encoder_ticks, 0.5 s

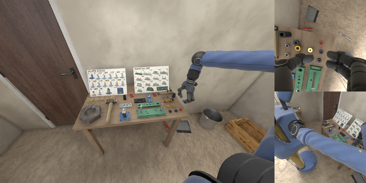R joints 130 71 -137 112 -78 9 -54, 615 -559 944, -1 2 -100, -100 -2 1, 34, tips 0 -29 159, 15 27 161, -15 27 161. Torso joints 671. Base. Head -14 38. Camera 138 -30 1500, 76 -19 -62, -24 -97 -1
3532,2856,489,3327,1162,2149,1436,34,0,-29,159,15,27,161,-15,27,161,671,0,0,2048,1889,2480

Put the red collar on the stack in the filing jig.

3427,2874,516,3293,1208,2093,1372,35,0,-30,159,15,27,161,-15,28,161,670,0,0,2048,1890,2481
